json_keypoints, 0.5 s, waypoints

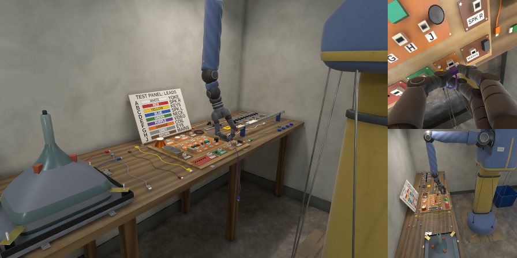R 17 -684 794, -16 34 -93, -91 31 27, 0, tips 0 -10 175, 15 18 179, -15 -1 174. Base. Camera 960 195 1232, -59 -75 -29, -78 62 0
{"arm": {"points": [35.6, -724.6, 905.6, 25.9, -687.4, 791.5, 7.6, -681.2, 796.8], "thumb": [0.0, -10.3, 175.3], "index": [15.2, 17.8, 179.1], "middle": [-15.2, -1.5, 173.9]}, "base": [0.0, 0.0, 0.000]}

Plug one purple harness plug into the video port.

{"arm": {"points": [36.0, -723.1, 893.9, 26.0, -686.3, 779.7, 7.8, -680.0, 785.1], "thumb": [0.0, 13.6, 162.5], "index": [15.2, -7.3, 168.4], "middle": [-15.2, -11.5, 168.6]}, "base": [0.1, -0.1, 0.000]}
